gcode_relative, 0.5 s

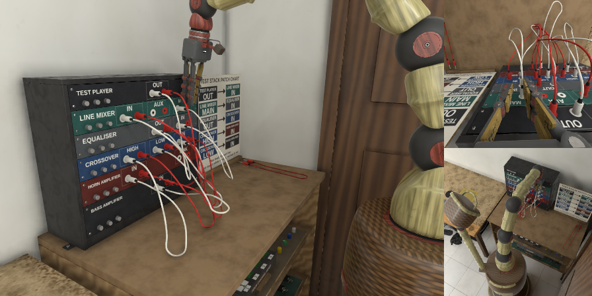R 676 -228 358, 18 -8 -98, 36 93 -1, 25. Base. Camera 398 724 461, 18 -95 -27, -98 -18 0

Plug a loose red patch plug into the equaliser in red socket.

G91 G1 X-47.7 Y-103.3 Z-48.2 A0.3 B-0.3 C-2.2 S24.8
